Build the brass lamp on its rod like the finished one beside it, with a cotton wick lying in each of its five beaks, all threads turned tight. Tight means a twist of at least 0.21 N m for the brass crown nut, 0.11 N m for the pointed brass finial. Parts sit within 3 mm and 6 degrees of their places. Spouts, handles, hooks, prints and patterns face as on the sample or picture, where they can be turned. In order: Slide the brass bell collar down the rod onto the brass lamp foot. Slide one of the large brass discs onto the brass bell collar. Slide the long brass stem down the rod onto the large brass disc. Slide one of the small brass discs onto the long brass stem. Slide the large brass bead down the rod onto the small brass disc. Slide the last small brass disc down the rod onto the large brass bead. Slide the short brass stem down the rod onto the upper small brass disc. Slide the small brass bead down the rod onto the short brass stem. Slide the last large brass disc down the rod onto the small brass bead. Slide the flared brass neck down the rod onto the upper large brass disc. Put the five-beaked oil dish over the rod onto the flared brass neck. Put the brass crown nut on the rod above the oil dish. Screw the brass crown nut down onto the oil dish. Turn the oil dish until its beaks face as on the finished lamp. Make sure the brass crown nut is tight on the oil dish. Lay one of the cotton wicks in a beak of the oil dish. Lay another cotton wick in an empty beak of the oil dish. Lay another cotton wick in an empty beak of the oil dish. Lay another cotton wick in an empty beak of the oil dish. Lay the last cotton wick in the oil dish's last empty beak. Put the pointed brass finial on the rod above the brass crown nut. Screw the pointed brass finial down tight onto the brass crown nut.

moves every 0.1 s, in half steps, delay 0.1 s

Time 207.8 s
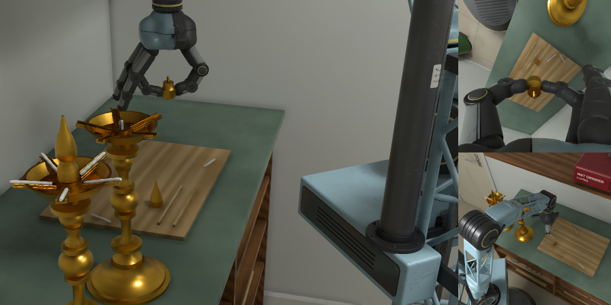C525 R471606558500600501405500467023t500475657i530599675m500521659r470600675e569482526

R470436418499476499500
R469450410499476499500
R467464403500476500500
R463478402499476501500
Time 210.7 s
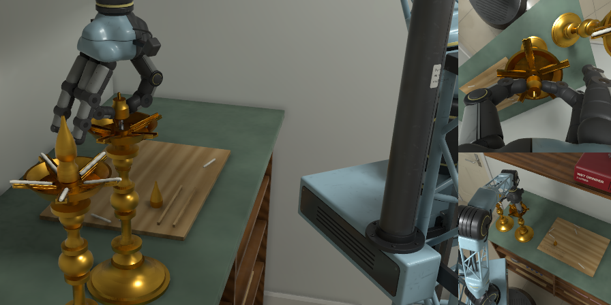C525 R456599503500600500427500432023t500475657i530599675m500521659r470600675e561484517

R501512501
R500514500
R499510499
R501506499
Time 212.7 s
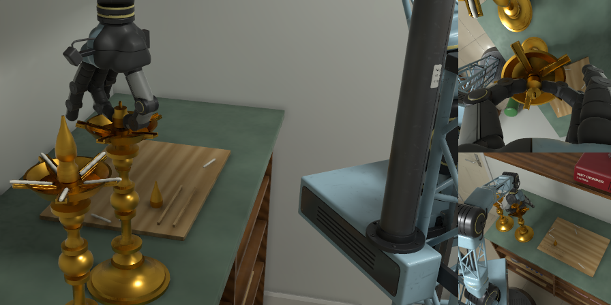C525 R456603504500600500438500578023t500475657i530599675m500521659r470600675e560483511

R499500496499588499500
R499500496499586499500
R499500496500586500500
R499500496500588500500
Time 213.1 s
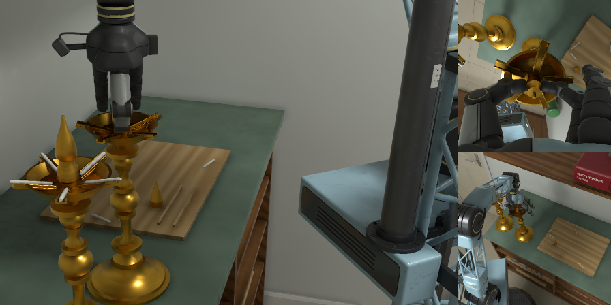C525 R456603504500600500489500599023t500475657i530599675m500521659r470600675e560483510

R499500496500588500500
R497500494500586500500t500512495i500499500m500478488
R497500494499584501500
R497500497499580501500
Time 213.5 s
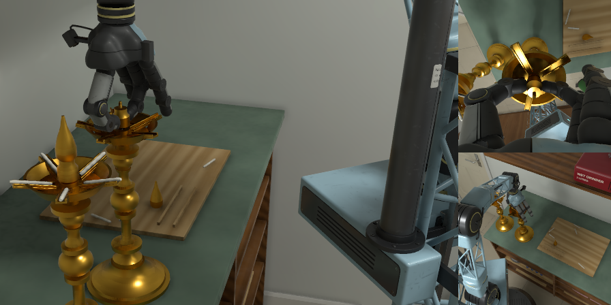C525 R456603504500600501556499583023t500476657i530598675m500522659r470600675e561483507

R497500497500570500500i500497501
R497500497500552500500
R497500497500532500500
R497500497500516500500
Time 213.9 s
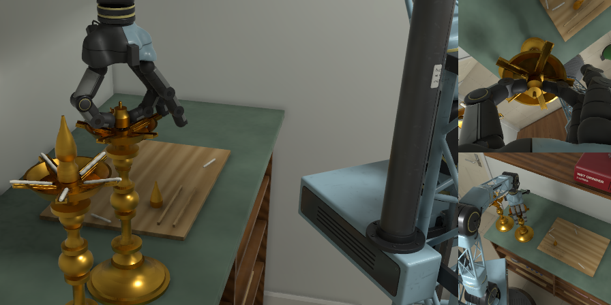C525 R456603504500600501585500552023t500476657i530596676m500522659r470600675e561483506

hold
hold
Rt500507497m500485493
R497500497499498501500t500502499m500496499
R497500497499496501500t500499500m500499500
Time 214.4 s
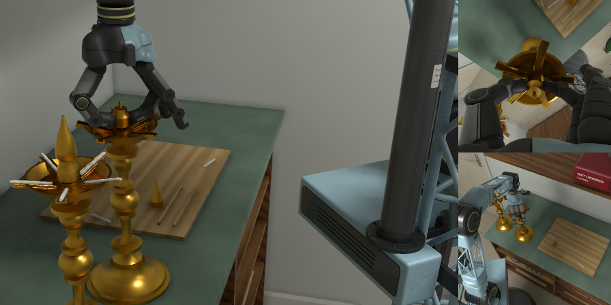C525 R456603504500600501589499546023t500476657i530595676m500522659r470600675e561483506

R497502497500494500500m500499500
R499502499500486500500t500499500m500499500
R499502499500476500500t500498500m500499500
R500500500500456500500t500495500m500502499
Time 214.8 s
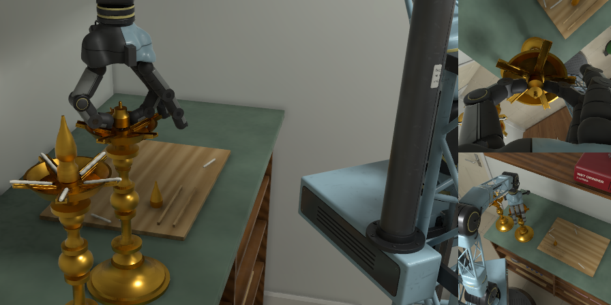C525 R456603503500600500585500553027t500474657i530595676m500525660r470600675e561483506

R499500499500438500500t500492500i500512494m500506499r500510494
R499500499500424500500t500495500i500517491m500506499r500514491
R499498501500418500500i500517490m500505500r500514491
R501498501500416500500t500499501i500516489m500501501r500512491
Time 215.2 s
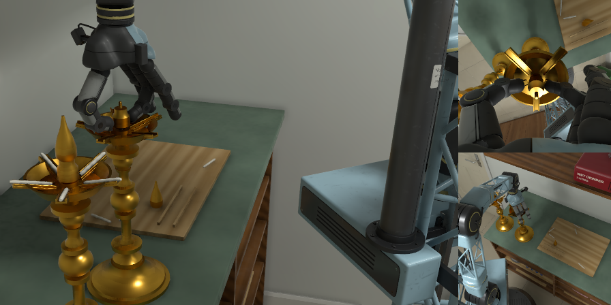C525 R456603503500600500551500586039t500468657i530607670m500530659r470610669e560483508

R501500501500414500500i500514490r500511491
R501500501500414500500i500510492m500499500r500509493
R500500500500416500500i500505495r500506495
R500500500500416500500i500503497
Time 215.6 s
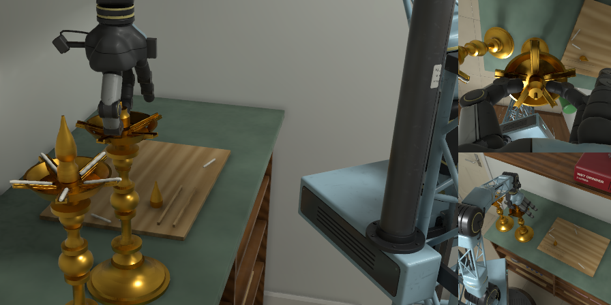C525 R456603503500600500490500599040t500468658i530622660m500531660r470623658e560483510

R501500499500414500500r500501499
R501498501500414500500
R501498501500416500500
R500500500500416500500i500505496
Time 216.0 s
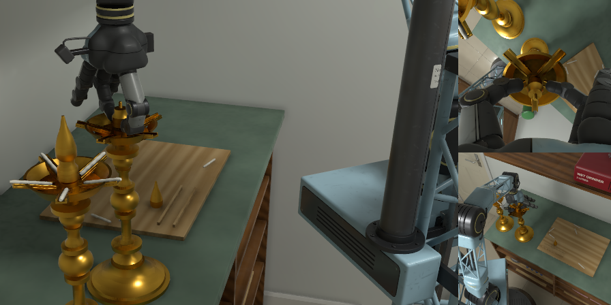C525 R456603503500600500433500574040t500468658i530622660m500530660r470624658e560484512

R500500500500416500500e500500503
R501500501500416500500i500502498
R501498499501414501500
R501500501501414501500
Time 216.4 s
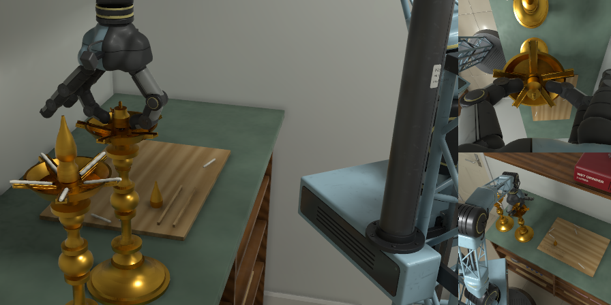C525 R456603503500600500402500520040t500468658i530625657m500530660r470623658e560484514

R500500500500416500500
R500500500501418499500
R500500500501422499500
R501500499500432500500
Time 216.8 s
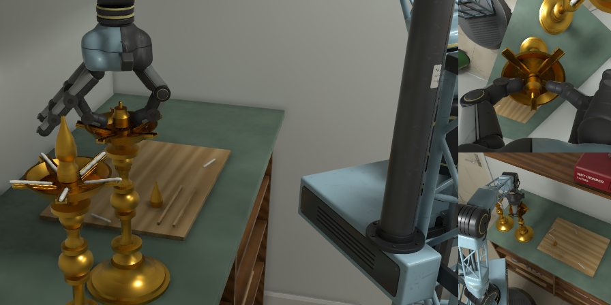C525 R456603503500600501409500459040t500468658i530625657m500530660r470623658e560484516

R501500501500452500500
R501500501500470500500
R500500500500486500500
hold
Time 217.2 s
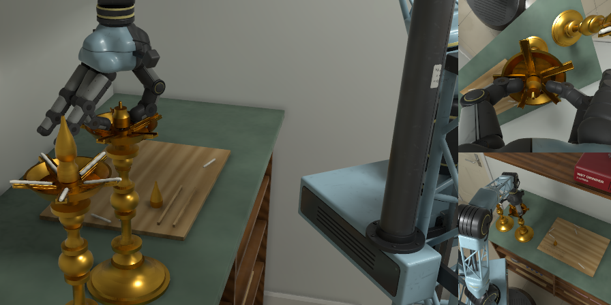C525 R456603503500600500427500432040t500468658i530625657m500530660r470623658e560484517

hold
Rt500503500m500498500
Rt500506500m500494500
Rt500509500m500491500
Rt500511500m500489500
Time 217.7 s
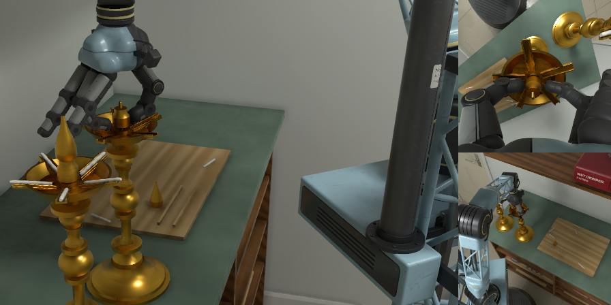C525 R456603503500600500427500432033t500471658i530625657m500527660r470623658e560484517

Rt500500499i500499501m500499499r500501499
Rt500503496i500494505m500494495r500498502
Rt500508493i500493506m500485490r500494505
Rt500511493i500493506m500483490r500491507
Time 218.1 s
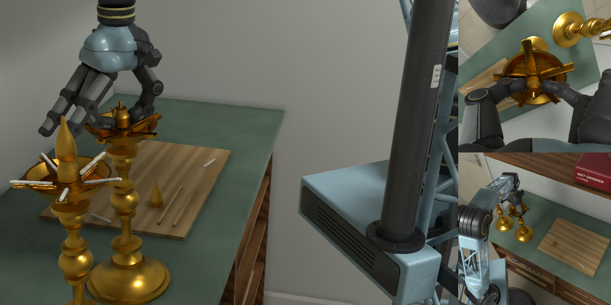C525 R456603503500600500427500432027t500473658i530623658m500523659r470623659e560484517

R500498500500502500500t500514494i500492506m500482492r500491507
R500496500500514500500t500515494i500492506m500482492r500494505
R500496500500530500500i500492506r500497502
R500498500500548500500i500492505m500481491
